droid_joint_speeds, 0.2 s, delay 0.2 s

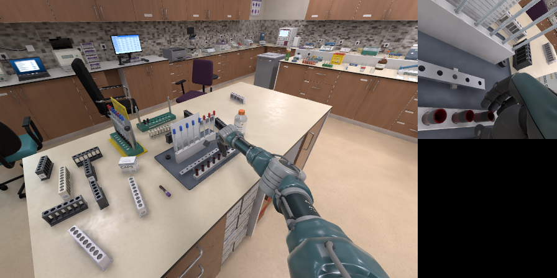R joints 61 39 -55 40 44 -49 14, 719 -458 49, -5 -19 -98, 97 -23 -1, 26, tips 15 27 124, 21 68 125, 4 68 125, -12 68 122, -28 70 109. Torso joints 896. Base. Head -29 35. Camera 132 -48 654, 71 -39 -58, -48 -88 0

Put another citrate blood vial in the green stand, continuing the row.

[0.00, 0.00, 0.00, 0.00, 0.00, 0.00, 0.00, 0.95, 0.004, 0.027, -0.004, -0.002, -0.019, -0.005, 0.003, -0.016, -0.007, 0.000, 0.000, 0.000, 0.000, 0.000, 0.000, 0.000, 0.000, 0.000, 0.00, 0.00, 0.00]
